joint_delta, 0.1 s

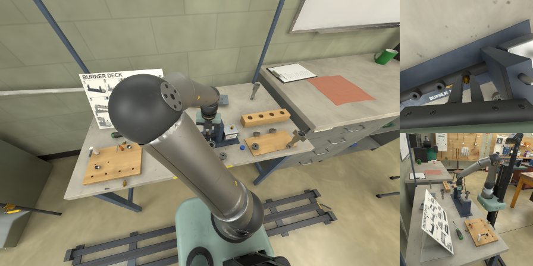R joints -65 33 -77 127 42 53 158, 420 9 78, 0 0 -100, -29 -96 0, 13. Torso joints 432. Base. Camera 5 135 635, 59 -12 -80, -20 -98 0

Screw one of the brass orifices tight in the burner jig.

R500500500500500500500510
